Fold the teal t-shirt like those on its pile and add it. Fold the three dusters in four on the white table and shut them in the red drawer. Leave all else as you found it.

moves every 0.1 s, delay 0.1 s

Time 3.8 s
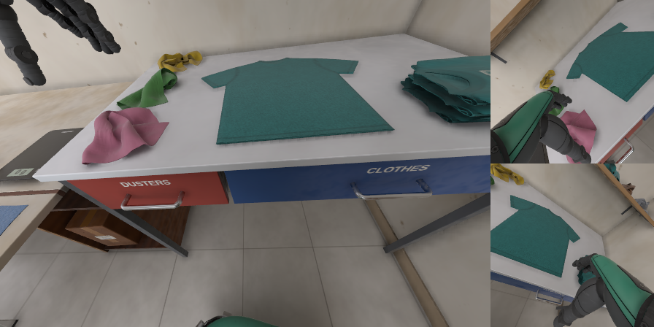C548 R549506289500600499522501598096t515488623i521606624m504606625r487607622l472604602e608499226 L439516312500600500479500402096t515512623i521394624m504394625r487393622l472396602e376520256 E514524

hold
R500497499 L500497499
R500492498e499499505 L500492498e501496501
R499485497501500500500e499495507 L500485497501500500500e500490500
R499479497e498488505 L499479497e500482497
R499474497e497483503 L500474497e500477497
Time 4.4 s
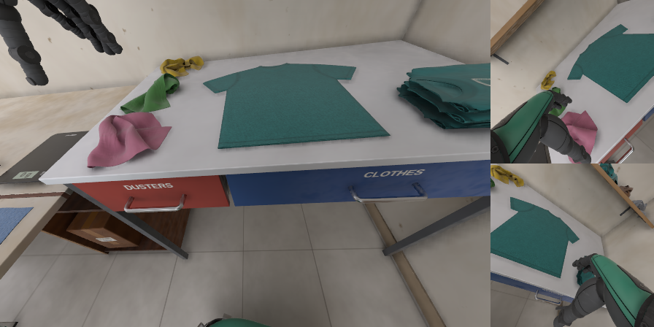C547 R550506290500600500522500598096t515488623i521606624m504606625r487607622l472604602e608503229 L440516313500600501479501402096t515512623i521394624m504394625r487393622l472396602e377523258 E514524

R500472498e495481503 L500472498500500499500e502475498
R500472500e495480502 L501473500e502476499
R500475500500500499500e496480500 L500475501500500500500e501476497
R500476500e497479497 L500476500e500474495
R500477499e497479496 L500476499e500475494
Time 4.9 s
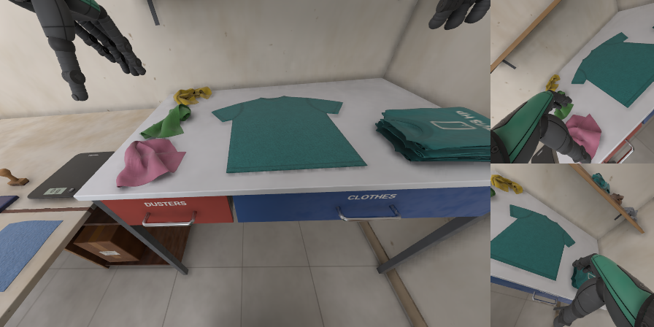C542 R552510298501600500523500597096t515488623i521606624m504606625r487607622l472604602e608511238 L442520322501600501478501402096t515512623i521394624m504394625r487393622l472396602e380528267 E514524

R500481500e498482496 L500481499e500479495
R500482500e498483497 L500482501e500481496
R500479501e497481497 L500479501e501478496
R500477500e497481497 L500477500e501477496
R500479500e497482497 L500480500e501479496
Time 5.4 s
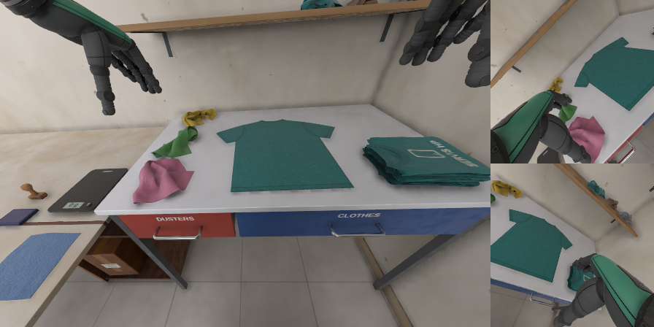C538 R554515305501600500523500597096t515488623i521606624m504606625r487607622l472604602e608516243 L444524329501600501477501403096t515512623i521394624m504394625r487393622l472396602e382532273 E514524

R500481500e498483497 L501482500e501481497
R500480501e497482497 L501480501e502479497
R500479501e497481497 L500478501e501478497
R501480501e497482498 L500479500e502479497
R500479501e496483498 L500479500e503480498
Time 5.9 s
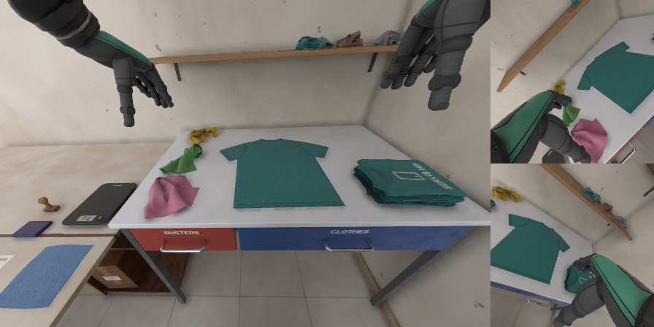C535 R556519312501600500523500597096t515488623i521606624m504606625r487607622l472604602e608521249 L446529337500600501477501403096t515512623i521394624m504394625r487393622l472396602e385535279 E514524

R500478501e496482499 L501479501e503479498
R500479501e495483500 L500479501e503479498
R501482501e496485499 L500481501499500500500e502481498
R501486501499500501500e497488500 L500486501e503484499
R500492502e496496503 L500493501e503494501
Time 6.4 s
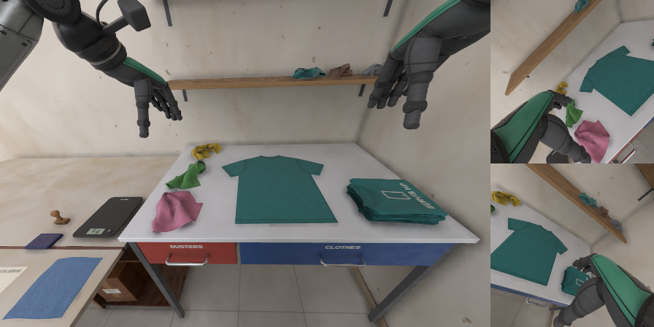C532 R558524319501600500524500597096t515488623i521606624m504606625r487607622l472604602e607527255 L448533344500600500477501403096t515512623i521394624m504394625r487393622l472396602e388540285 E514524

R500497502e496502504 L501497501e502502502
Re498505504
hold
L500498500
hold
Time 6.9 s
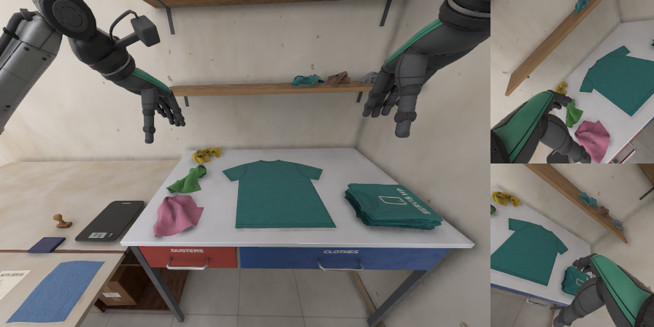C531 R558526321500600499524501597096t515488623i521606624m504606625r487607622l472604602e606530257 L449536346500600500477500403096t515512623i521394624m504394625r487393622l472396602e389542286 E514524

hold
E490501
E465505
E431510
E403514
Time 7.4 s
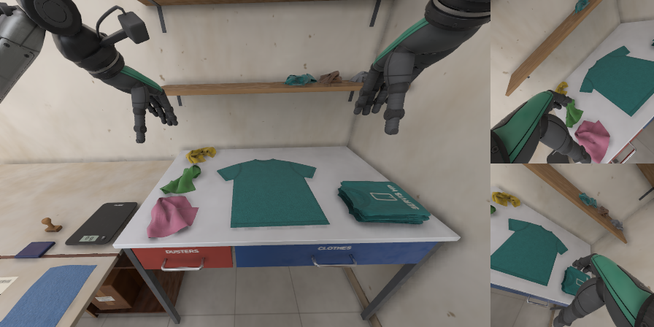C532 R552526324500600499518501598096t515488623i521606624m504606625r487607622l472604602e604530264 L442535342500600500483500401096t515512623i521394624m504394625r487393622l472396602e386542280 E510525

E393515
E406513
E437509
hold
hold
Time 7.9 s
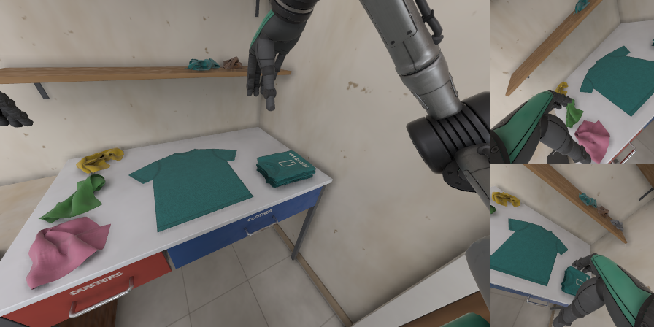C535 R505524338500600499473501596096t515488623i521606624m504606625r487607622l472604602e578528306 L397534307500600500527500404096t515512623i521394624m504394625r487393622l472396602e374540226 E484528

hold
hold
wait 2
R500500500 L500500500
R500505501e494511504 L500505501e500509505
R500514501e490524509 L499514501e500523511
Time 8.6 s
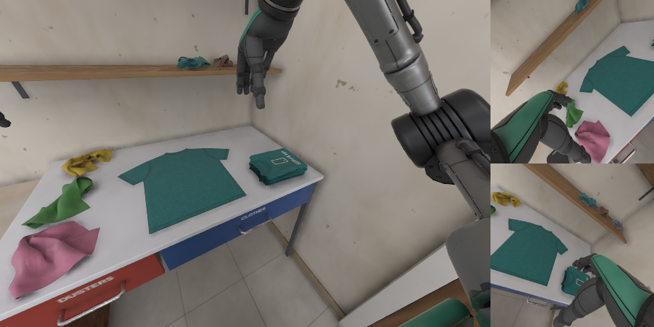C535 R502524338500600499471501596096t515488623i521606624m504606625r487607622l472604602e576528308 L395534304500600500530500405096t515512623i521394624m504394625r487393622l472396602e374540223 E483529

R499525502499500499500e492531510 L499524502499500499500e500536515
R499530503e499528507 L499529502e499538513
R499528502e503523505 L500529501e499536511
R501525499e504522505 L500526499e499534511
R501520497e502519505 L501521498e499531512
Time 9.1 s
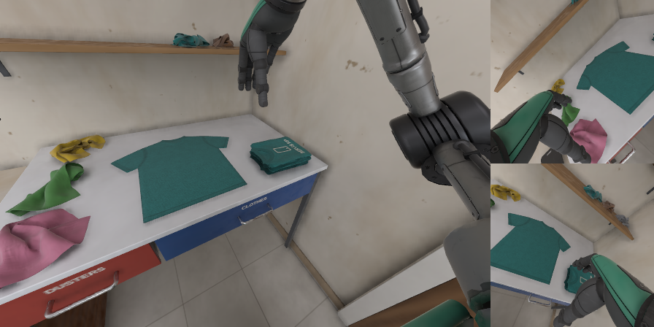C538 R503525334501600498471502596096t515488623i521606624m504606625r487607622l472604602e576529306 L396535300501600500530499405096t515512623i521394624m504394625r487393622l472396602e375543223 E483529

R501518498e502518505 L500518499e499530513
R501515498e501516505 L500515498e500528517
Re499510504 L500506498e501521517
R500499497501500500500 L501499498501500501500e501510511
hold
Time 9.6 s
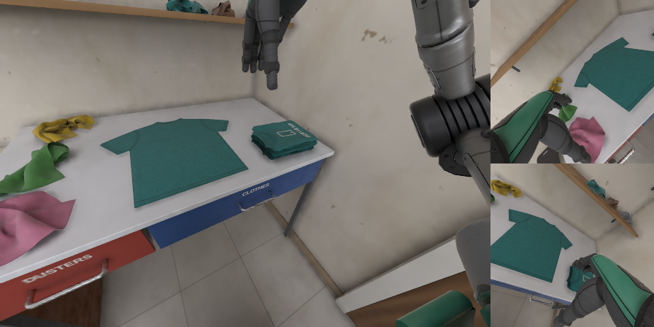C541 R505520328501600499471502596096t515488623i521606624m504606625r487607622l472604602e578525303 L398529294501600500530500404096t515512623i521394624m504394625r487393622l472396602e377545224 E483529

hold
hold
hold
hold
B504499502
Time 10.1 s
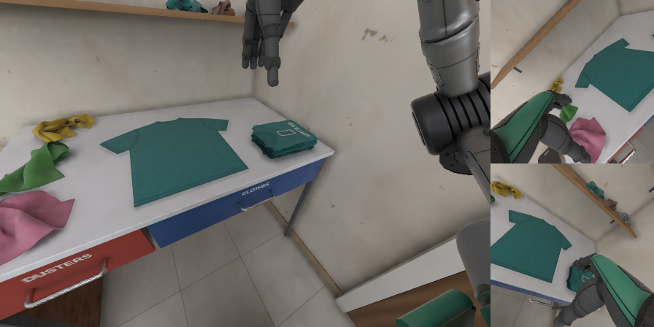C541 R505519327501600500471501596096t515488623i521606624m504606625r487607622l472604602e578524303 L398529294500600501530501404096t515512623i521394624m504394625r487393622l472396602e377546225 E483529

R501500500 B509498505
B516496509
B522495512
B528493515
B532492518
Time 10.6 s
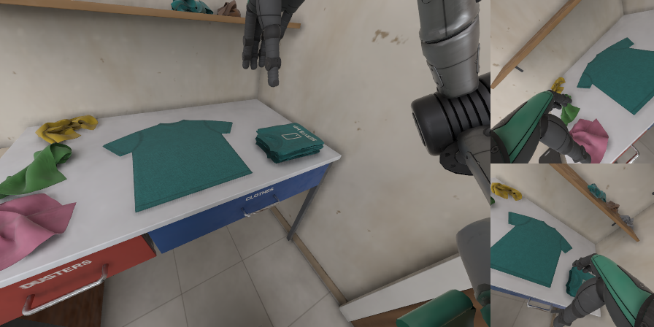C541 R505519327501600500471501596096t515488623i521606624m504606625r487607622l472604602e579525302 L398529294500600501530501405096t515512623i521394624m504394625r487393622l472396602e377546225 E483529

B535491520
B538491522
B540491523
B541490524
B542490523
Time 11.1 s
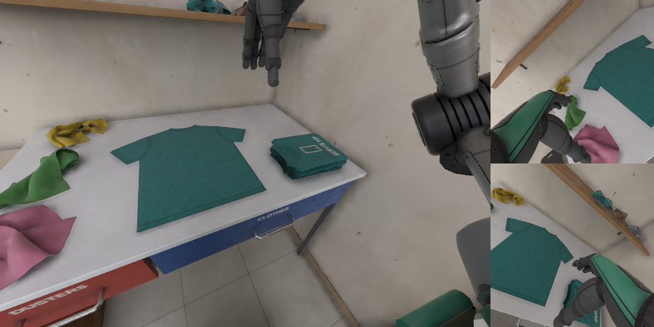C541 R505519327501600500471501596096t515488623i521606624m504606625r487607622l472604602e579525301 L398529294500600501530501405096t515512623i521394624m504394625r487393622l472396602e377546224 E483529

B541490523
B539491522
B536492521
B533492518
B528493516
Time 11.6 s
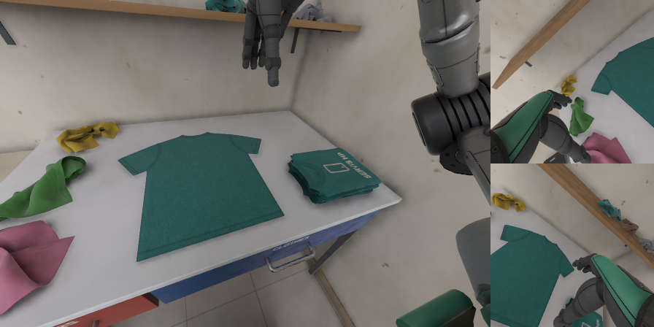C541 R505519327501600499471501596096t515488623i521606624m504606625r487607622l472604602e579525301 L398529294500600501530501404096t515512623i521394624m504394625r487393622l472396602e377546224 E483529

B523494513
B517496510
B512497507
hold
hold
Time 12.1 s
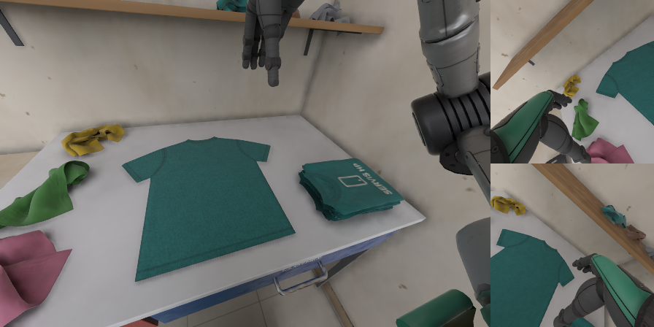C541 R505519327501600499471501596096t515488623i521606624m504606625r487607622l472604602e578525303 L398529293500600500530500404096t515512623i521394624m504394625r487393622l472396602e377546225 E483529

hold
hold
hold
hold
E507503
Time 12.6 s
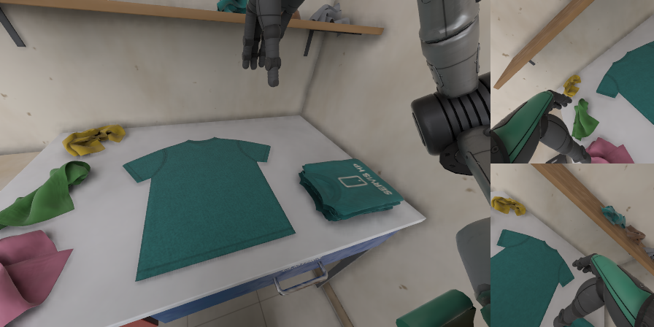C541 R505519327501600500471501596096t515488623i521606624m504606625r487607622l472604602e578525303 L398529294500600501530501404096t515512623i521394624m504394625r487393622l472396602e377546225 E483529

E525512
E548523
E560529
E551525
hold
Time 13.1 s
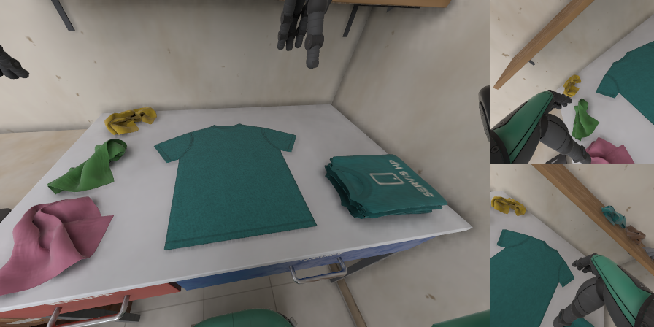C546 R522517325501600499488501599096t515488623i521606624m504606625r487607622l472604602e590523289 L411527310500600501513501401096t515512623i521394624m504394625r487393622l472396602e378544246 E493533

hold
hold
hold
hold
hold
R491510494500494500500t500501500i500499500m500499500r500499500l500499500e506500496 L504508509500504500500t500499500i500501500m500501500r500501500l500501500e497498495
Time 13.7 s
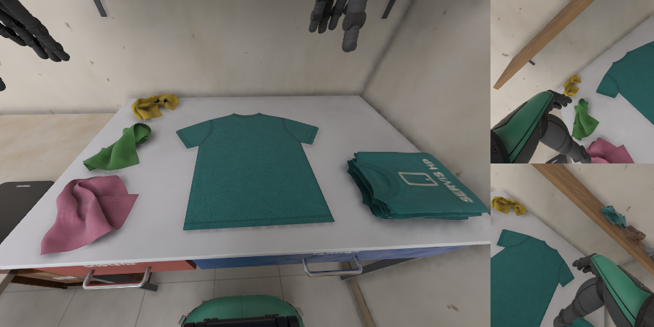C548 R530516323501600499495501600096t515488623i521606624m504606625r487607622l472604602e594522283 L417526316500600501506501400096t515512623i521394624m504394625r487393622l472396602e380543255 E497536

R483522489500488500500t500504501i500498501r500494500l500496502e512500491 L508517519500508500500t500496501i500502501r500506500l500504502e495497492
R478529486500485500500t500514503i500493502m500495500e514499489 L510522524500510500500t500486503i500507502m500505500e495496491
R478528487500485501500t500506501i500493501r500497500l500499501e511503492 L510522524500510500500t500494501i500507501r500503500l500502501e498499496
R478527487500485501500i500495500m500495500r500497500e506508497 L510522523500510500500m500505500r500503500
R478529487500485500500t500501499i500497499m500495500r500495500l500498501 L509523523500510499500t500499499i500503499m500505500r500505500l500502501
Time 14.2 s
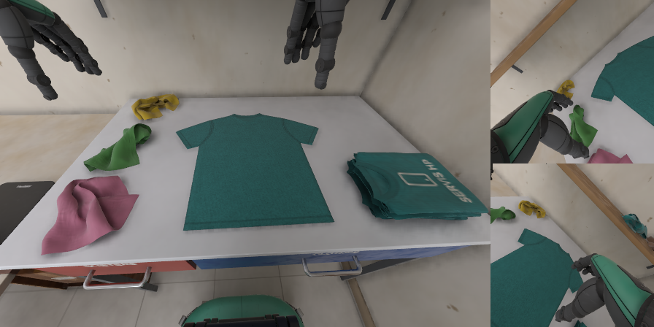C548 R521528318501600500475500597087t515497625i521598626m504602625r488601622l472602604e599522280 L421535326499600500492500400087t515503625i521402626m504398625r488399622l472399604e379542253 E497536

R479528487500485500500i500498500m500495500 L509522524501510499500i500502500m500505500l500504502
R478527487500485500500t500504500i500495500m500495500r500495500l500495502 L509522523501510500500t500496500i500504500m500505500r500505500l500506503
R479526487500485501500t500503500i500496500m500495500r500496500l500495503 L509521521501511500500t500497500m500505500r500504500
R479526487500485501500t500507501i500497500m500498500r500495500l501494503 L509521520500511500500t500494501m500501500r500506500l501505502
R479525487500485501500t500518500i500492501m500496500r500496500 L509521520500510500500t500498500m500502500r500502500
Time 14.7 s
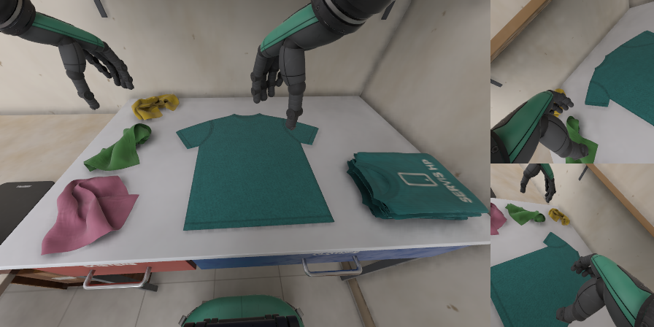C548 R510541312501600500451500587077t515500624i521592625m504594625r488594622l472596607e599529281 L426546337500600500474500404078t515500624i521407626m504406625r488406622l472405607e382547257 E497536

R479525488500485500500t500503500i500495500m500496500r500496500l501495502 L509521520500510500500t500496500i500504500m500505500r500505500l500505502
R479525488500485500500t500500499m500495500r500496500l500496501 L508521520501510500500r500504500
R479525488500486500500t500497499i500498499m500495500r500495500l500496501 L507521519501510500500t500497500i500504500m500505500r500505500l500504501
R479524487500487501500i500498500m500495500 L507521518501509500500t500497500i500504500m500505500r500503500
R479523488500487500500t500505500i500497500m500499500r500496500l500497500e492510506 L507520518500508499500t500497500i500504500m500505500r500504500l500503500
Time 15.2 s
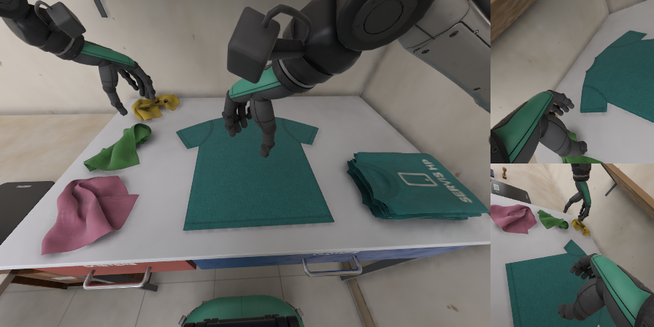C548 R499554306501600500430500572064t515508624i521586625m504588625r488587622l473588609e596536283 L430557347499600500457500410068t515495625i521411626m504412625r488413622l472412609e386551262 E497536

R480523488500488500500t500502500m500498500r500498500e493508505 L507520518500507500500t500497500i500504500m500504500
R480523488500488500500t500503500r500497500l500497500 L507520518500507500500t500497500i500504500m500504500r500504500l500503500
R480523488500488501500t500510500i500495500m500496500 L507520517501507500500t500496500i500504500m500503500
R480523488500488500500t500503500i500496500m500496500r500496500l500497500 L507521516501507500500i500504500m500504500r500504500l500503500
R480522488500488500500m500495500 L507520516501508500500t500496500i500503500
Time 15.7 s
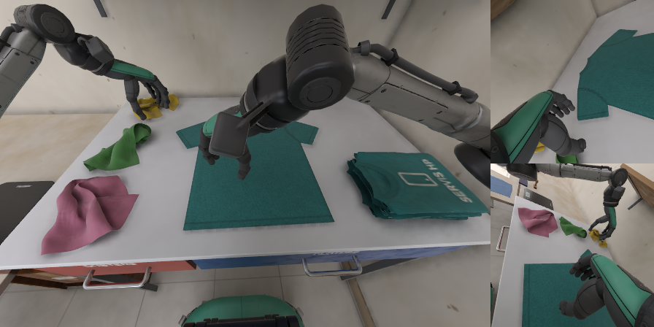C548 R489566300500600500417500555052t515515624i521581625m504584625r488583622l473584609e592541286 L433567356500600500446500416057t515490625i521418626m504418625r488418622l473416609e391555267 E497536

R479521489500488500500t500503500i500498500m500498500r500496500l500496500 L506519516500508500500m500501500r500503500l500503500
R480522489500488501500t500510499i500495500m500498500 L506519516500507500500t500487498i500507499m500504499
R480521489500489500500t500503500i500496500m500496500r500497500l500497500 L507519516500507500500t500497500i500504500m500504500r500503500l500503500
R481521488500489500500t500502500m500497500 L507520515501507500500t500498500i500502500m500501500
R480520489500488500500t500505499i500496499m500496499r500496500l500497500 L506519515501507500500t500495500i500504500m500503500r500504500l500504500
